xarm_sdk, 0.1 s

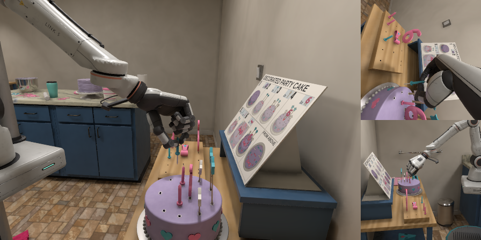R 639 202 1055, 52 -10 -85, 34 94 9, 0, tips 24 53 154, 26 78 157, 9 62 100, -14 57 89, -30 56 81. Camera 827 -350 1306, -32 91 -28, 94 33 2
arm.set_servo_cartesian([639.4, 201.9, 1054.6, 173.9, 31.4, 157.0])
arm.set_gripper_position(0)
arm.move_thumb(24.5, 52.5, 154.4)
arm.move_index(26.0, 78.1, 156.6)
arm.move_middle(9.3, 61.9, 100.4)
arm.move_ring(-13.8, 57.2, 89.3)
arm.move_little(-30.5, 56.0, 80.8)

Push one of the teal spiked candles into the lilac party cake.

arm.set_servo_cartesian([660.2, 176.7, 1052.5, 174.4, 31.7, 153.3])
arm.move_thumb(24.6, 54.3, 153.7)
arm.move_index(26.2, 76.7, 155.8)
arm.move_middle(9.2, 61.9, 100.2)
arm.move_ring(-14.2, 57.4, 89.8)
arm.move_little(-29.8, 56.1, 81.2)
